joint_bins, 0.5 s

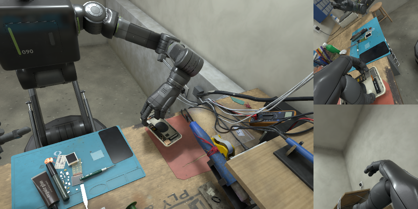R joints 54 39 -56 91 -141 -47 -104, 552 -75 234, 4 95 31, 57 -27 78, 80, tips 15 -1 124, 23 94 125, 6 94 125, -10 40 66, -21 39 60. L joints 64 62 -40 94 104 -83 -49, 494 302 77, -1 -2 -100, -26 96 -2, 56, tips 13 -14 125, 24 -84 126, 7 -87 126, -10 -43 56, -21 -42 51. Torso joints 167. Camera 907 36 568, -63 41 -66, 46 88 11

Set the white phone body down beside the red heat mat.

128 128 128 128 128 128 128 213 128 128 128 128 128 128 128 128 128 128 128 128 128 128 128 118 124 127 97 125 129 92 111 128 128 128 128 128 128 128 128 128 128 128 128 128 128 128 128
